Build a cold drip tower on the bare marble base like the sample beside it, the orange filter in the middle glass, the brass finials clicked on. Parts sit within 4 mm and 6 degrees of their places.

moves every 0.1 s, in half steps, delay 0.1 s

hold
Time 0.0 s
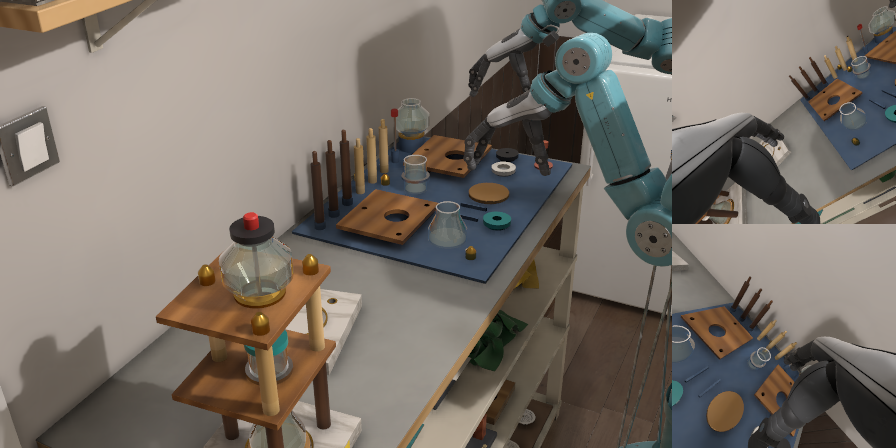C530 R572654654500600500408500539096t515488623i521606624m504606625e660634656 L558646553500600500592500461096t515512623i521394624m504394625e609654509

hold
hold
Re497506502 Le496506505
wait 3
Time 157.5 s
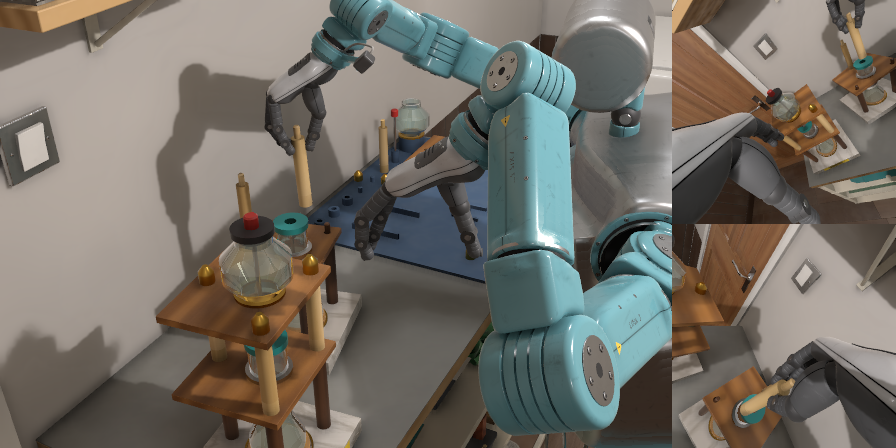C530 R472622525500600500400500500012t515530624i525558626m506558625e529605583 L512616443500600500599500484096t515512623i521394624m504394625e534611380

R492570456t504520494i496485494e484526482
R496570481
R500548496t504522493i496485494
R500524500m500493498
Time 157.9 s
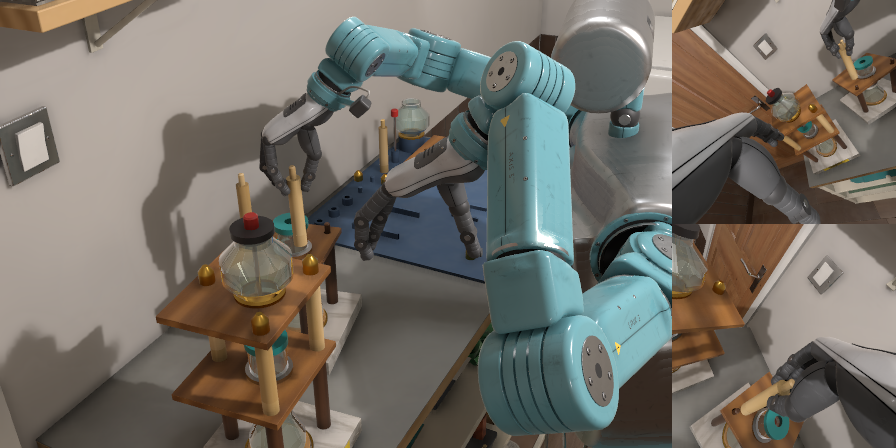C530 R471634518500600500400500500012t515530624i523558626m506557625e527609581 L512616443500600500599500484096t515512623i521394624m504394625e534611381

R500508500
hold
Ri497484494m499493497
hold
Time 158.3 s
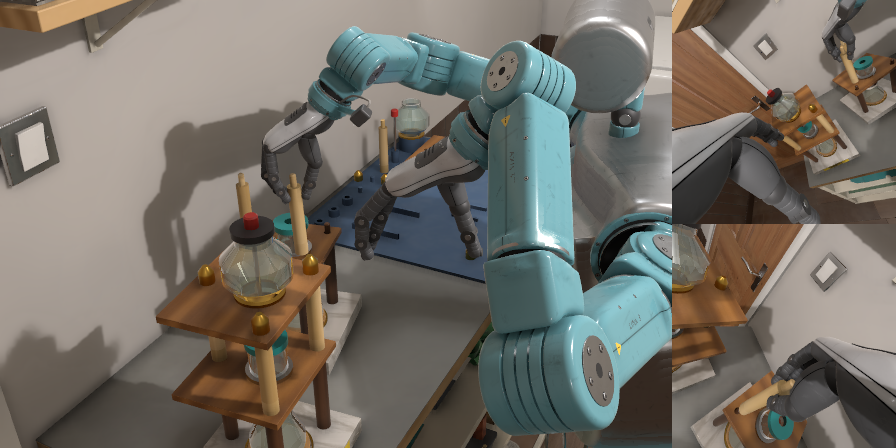C530 R471636518500600500400500500012t515530624i524558626m507557626e526611582 L512616443500600500599500484096t515512623i521394624m504394625e534611381

R500506500502500503500
R500514500501500506500
R500520500
R500522500
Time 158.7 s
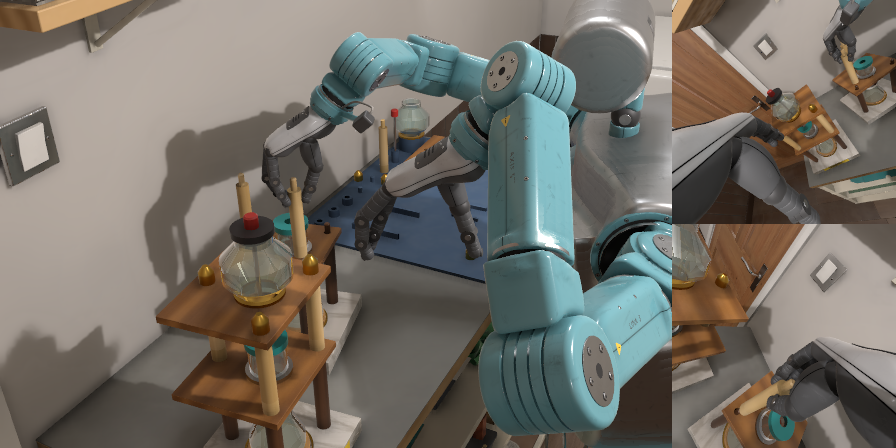C530 R471639518497600500400497500012t515530624i524557626m506557625e526613583 L512616443500600500599500484096t515512623i521394624m504394625e534611381

R500524500
R500524500
R501522502
R501522502
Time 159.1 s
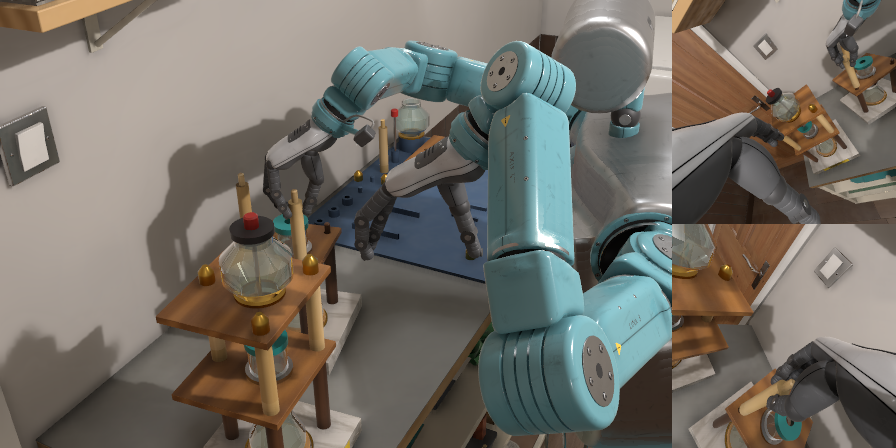C530 R471643518497600500400497500012t515530624i524557626m506557625e526615583 L512616443500600500599500484096t515512623i521394624m504394625e534611380

R500518500
R500514500
Rt503523492i496483493
R500502500
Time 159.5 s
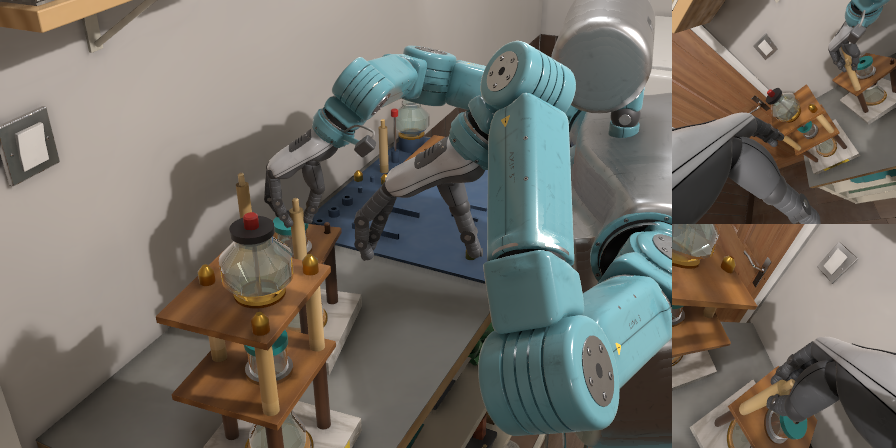C530 R471647519497600500400497500012t515530624i524557626m506557625e526617584 L512616443500600500599500484096t515512623i521394624m504394625e534611381

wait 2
Rt502512497i498491497m500497499
Rt501500500i501500500m500499500
Rt500499500i500501500m500501500
Rt500499500i500502500m500502500
Rt500499500i499502500m500503500
Rt500498500i499503500m500503500
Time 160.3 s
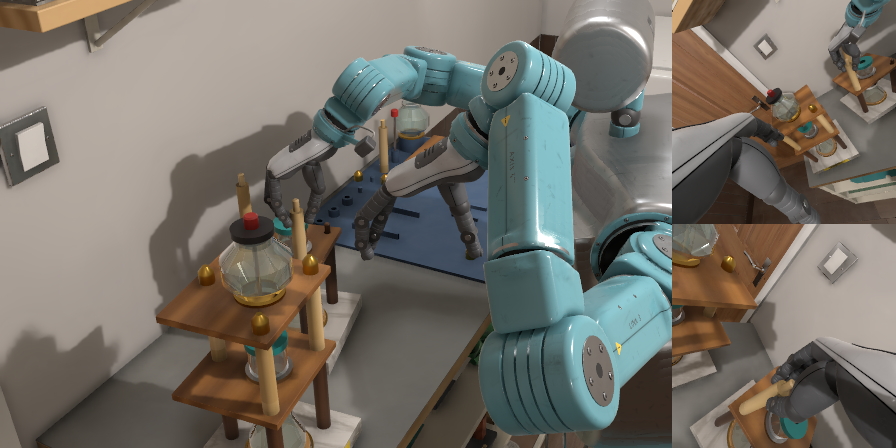C530 R471647519497600500400497500016t515528625i524559626m506559626e526617584 L512616443500600500599500484096t515512623i521394624m504394625e534611381

Rt500492500i500511499m500510500
Ri500510499m500510500
Rt500497499i500507499
Rt500501500
